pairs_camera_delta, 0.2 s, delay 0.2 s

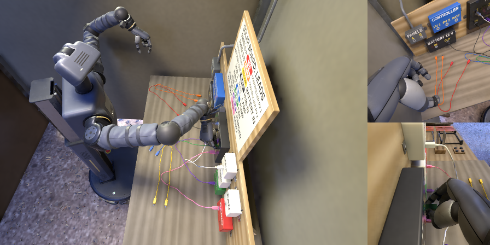R 175 116 1047, 51 63 59, -33 78 -54, 0, tips 8 44 120, 15 64 126, 7 45 62, -10 44 55, -22 42 51. L -236 -431 1188, -2 75 66, -100 3 -7, 24, tips 16 -20 125, 15 -74 126, 6 -43 74, -10 -40 66, -22 -39 59. Base. Camera 1116, 5 -56 -83

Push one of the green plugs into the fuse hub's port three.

R: position x=+10 y=-5 z=+5 rotation rx=+0.3 ry=+0.3 rz=-0.4 thumb thumb_x=+10 thumb_y=+23 thumb_z=-12 index index_x=+7 index_y=-38 index_z=-19 middle middle_x=+0 middle_y=+0 middle_z=+0 ring ring_x=+0 ring_y=+0 ring_z=+0 little little_x=+0 little_y=+0 little_z=+0 | L: position x=+3 y=-1 z=+2 rotation rx=-0.1 ry=-0.1 rz=+0.1 grip=+1 thumb thumb_x=+0 thumb_y=+0 thumb_z=+0 index index_x=+0 index_y=+0 index_z=+0 middle middle_x=+0 middle_y=+0 middle_z=+0 ring ring_x=+0 ring_y=+0 ring_z=+0 little little_x=+0 little_y=+0 little_z=+0 | base forward=+0 left=+0 turn_left=+0.0
